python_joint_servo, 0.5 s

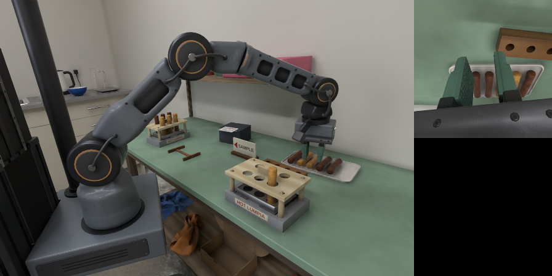R joints 6 42 71 3 64 -48, 627 -48 867, 6 4 -100, -65 76 0, 28. Torso joints 383. Base. Camera 190 -555 1155, 23 91 -34, 96 -26 -7
arm.servo_j([0.101, 0.734, 1.246, 0.056, 1.111, -0.830])
arm.gripper.move(0.028)
torso.move(0.383)
base.move(0.000, 0.000, 0.000)

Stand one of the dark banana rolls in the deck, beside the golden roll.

arm.servo_j([0.134, 0.801, 1.305, 0.495, 0.678, -0.999])
